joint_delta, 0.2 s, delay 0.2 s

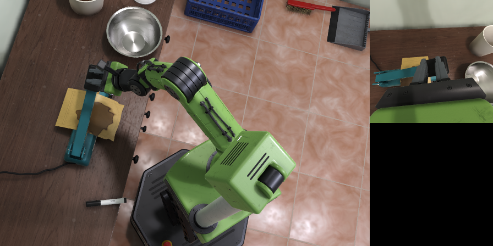R joints -23 43 -9 119 -19 -26 147, 494 212 236, 60 40 -69, 69 -69 21, 22. Torso joints 331. Camera -45 465 1757, 17 -27 -95, -53 -84 14

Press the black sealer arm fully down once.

R529539504479468494473500
